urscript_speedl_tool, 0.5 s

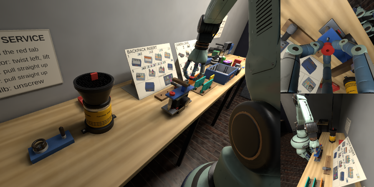R 297 283 646, 0 100 0, -49 0 -87, 20, tips 0 -17 146, 15 10 146, -17 9 146. Base. Camera 1278, 4 53 85, 100 -7 0

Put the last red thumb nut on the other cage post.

speedl(in_tool([0.001, -0.001, 0.011, 0.00, 0.00, -0.01]), a=5)
rq_move(245)
set_thumb([0.000, 0.000, 0.000])
set_index([0.000, 0.000, 0.000])
set_middle([0.001, 0.003, 0.000])
set_base([0.000, 0.000, 0.000])
